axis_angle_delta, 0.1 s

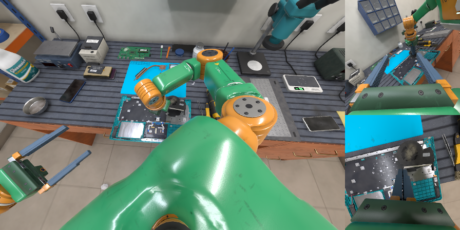R 305 -169 818, 14 -28 -95, -89 -45 0, 1. L 318 120 969, 11 -99 -7, -95 -8 -31, 80. Camera 98 -38 1280, 31 -27 -91, -65 -76 0

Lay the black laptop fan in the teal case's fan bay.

right position: -0.2 1.5 -1.9; rotation: 0.97 0.23 0.03 0.7; gripper: 0.0
left position: 0.0 0.0 0.0; rotation: 0.06 -0.94 -0.33 0.1
